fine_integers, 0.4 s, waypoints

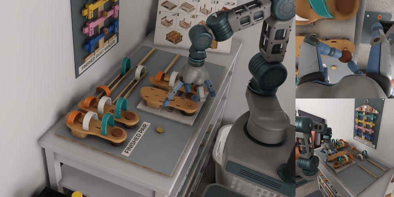R 359 12 89, 0 0 -100, -76 65 0, 29, tips 0 -23 128, 102 0 154, 0 24 127, -103 0 153. Base. Camera 37 1078 876, 34 -73 -59, -88 -47 6
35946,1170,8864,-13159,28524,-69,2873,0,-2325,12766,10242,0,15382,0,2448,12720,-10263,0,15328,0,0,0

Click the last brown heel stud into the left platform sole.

35901,1106,6153,-13176,28531,4,1383,0,-2105,12622,10237,0,15386,0,2057,12432,-10237,0,15343,1,1,2
